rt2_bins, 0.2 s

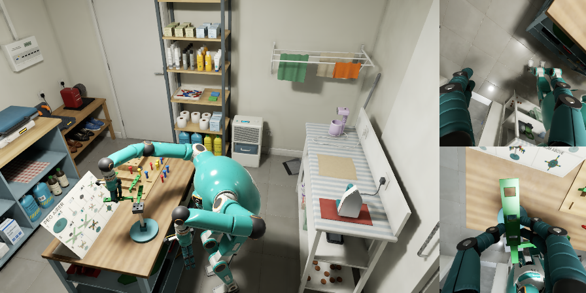R 582 -41 1111, -1 -1 -100, -26 -96 1, 20, tips 0 -19 145, 12 18 146, -12 18 146. L 320 421 1130, 0 0 -100, 0 -100 0, 126, tips 0 75 145, 12 -74 147, -12 -74 147. Base. Camera 418 1154 2201, -28 -77 -58, -94 35 -2

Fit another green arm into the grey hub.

0 128 133 114 128 129 132 245 128 128 128 128 128 128 128 128 128 128 128 128 128 128 128 0 128 128 128 128 128 128 128 128 128 128 128 128
